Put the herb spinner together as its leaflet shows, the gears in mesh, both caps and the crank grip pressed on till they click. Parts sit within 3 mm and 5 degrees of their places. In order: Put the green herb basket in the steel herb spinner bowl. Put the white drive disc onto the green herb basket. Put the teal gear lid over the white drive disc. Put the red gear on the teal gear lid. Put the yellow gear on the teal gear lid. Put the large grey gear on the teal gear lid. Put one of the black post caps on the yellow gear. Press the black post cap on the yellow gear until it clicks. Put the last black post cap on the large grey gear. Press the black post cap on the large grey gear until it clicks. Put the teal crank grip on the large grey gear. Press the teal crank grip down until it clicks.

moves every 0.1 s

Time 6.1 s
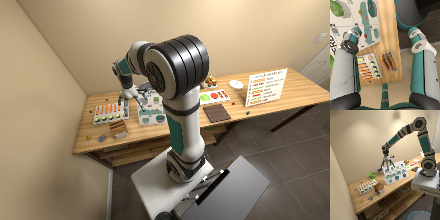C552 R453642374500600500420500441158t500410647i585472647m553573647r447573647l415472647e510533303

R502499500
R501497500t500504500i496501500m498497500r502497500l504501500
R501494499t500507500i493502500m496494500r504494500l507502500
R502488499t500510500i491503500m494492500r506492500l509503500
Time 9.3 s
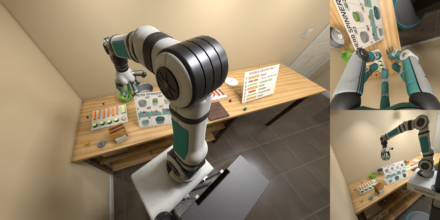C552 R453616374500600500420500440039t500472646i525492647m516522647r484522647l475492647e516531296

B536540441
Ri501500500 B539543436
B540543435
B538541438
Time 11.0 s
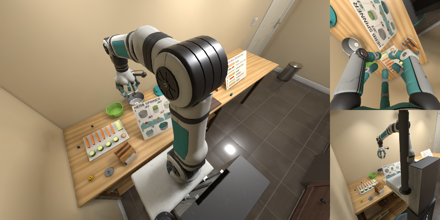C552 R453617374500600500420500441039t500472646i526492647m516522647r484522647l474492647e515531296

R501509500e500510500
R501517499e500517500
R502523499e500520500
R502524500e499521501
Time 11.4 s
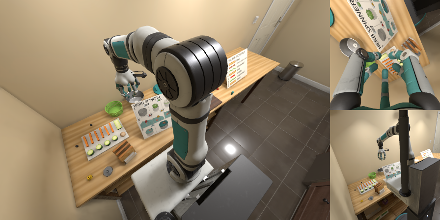C552 R454618374500600500420500441039t500472646i526492647m516522647r484522647l474492647e515531297

R501523500e499521501
R501520500e500521500
R502518500e500521500
R502514500e501520499
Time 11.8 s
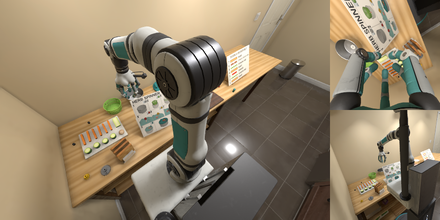C552 R454618374500600500420500441039t500472646i526492647m516522647r484522647l474492647e515531297

R501507499e501514499
R501501499
hold
R502500500
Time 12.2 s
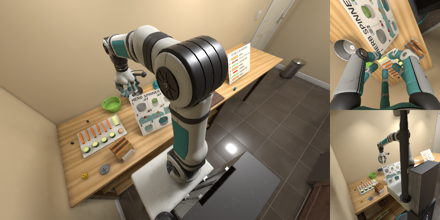C552 R453616374500600500420500441039t500472646i526492647m516522647r484522647l474492647e515531296

hold
hold
R498501500
R492504502
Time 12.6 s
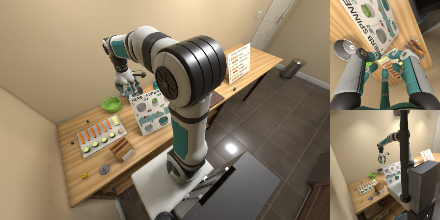C552 R452617374500600500420500441039t500472646i526492647m516522647r484522647l474492647e515531297

R481508505
R471513508
R463518511
R458522515501500501500
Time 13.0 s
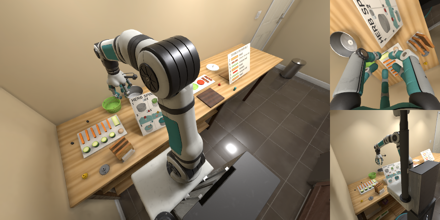C552 R438624378501600500420501440039t500472646i526492647m516522647r484522647l474492647e506534305

R457525517
R458527518
R461530520501500502500
R463531522
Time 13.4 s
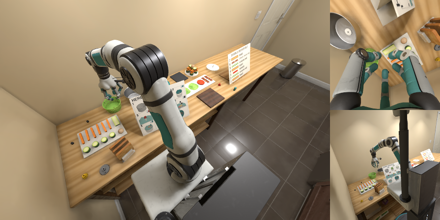C552 R419637387500600500420500440039t500472646i526492647m516522647r484522647l474492647e492543317

R466533523
R469535525
R471536527501500502500
R473537528
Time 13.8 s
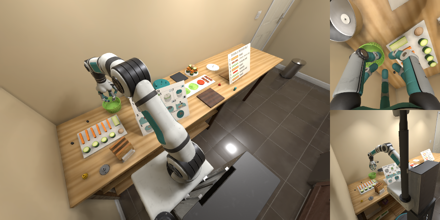C552 R405653398499600501420500440039t500472646i526492647m516522647r484522647l474492647e478558329

R476538529
R477538529
R479535527502500502500
R482531524
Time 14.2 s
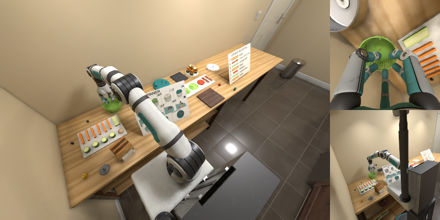C552 R394670409498600502420500440039t500472646i526492647m516522647r484522647l474492647e468579339

R487522518
R493514512
R497506506
R500502502
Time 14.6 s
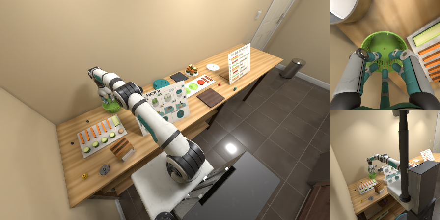C552 R390676414498600502420499440039t500472646i526492647m516522647r484522647l474492647e464593343

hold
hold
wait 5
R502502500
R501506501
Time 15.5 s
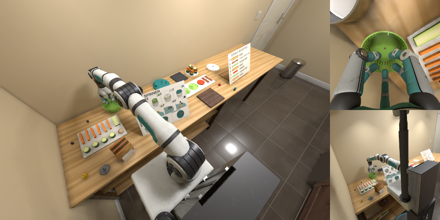C552 R390676414497600502420499440039t500472646i526492647m516522647r484522647l474492647e464593343

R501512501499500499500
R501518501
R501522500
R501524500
